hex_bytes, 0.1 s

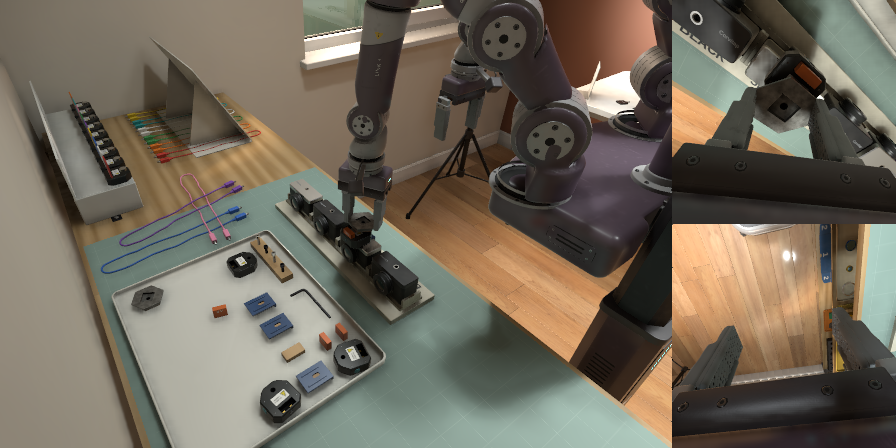R 280 437 916, 0 100 0, -82 0 -57, 94. L 57 536 699, 0 100 0, -91 0 42, 55. Base. Camera 657, 0 62 79, 100 0 0

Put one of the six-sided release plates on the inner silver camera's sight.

8008008008008008000007FC7FF81F80080080086E800800800
